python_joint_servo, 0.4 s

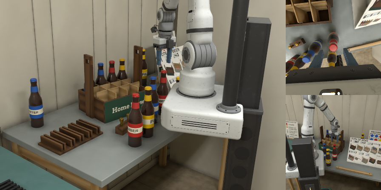R joints 54 7 139 1 34 -21, 251 -261 276, 1 0 -100, -55 -83 0, 57. Torso joints 602. Base. Camera -62 1393 733, 23 -91 -35, -97 -25 2
arm.servo_j([0.943, 0.118, 2.430, 0.009, 0.592, -0.367])
arm.gripper.move(0.057)
torso.move(0.602)
base.move(0.000, 0.000, 0.000)

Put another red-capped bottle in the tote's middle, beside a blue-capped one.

arm.servo_j([0.943, 0.127, 2.435, 0.005, 0.578, -0.364])
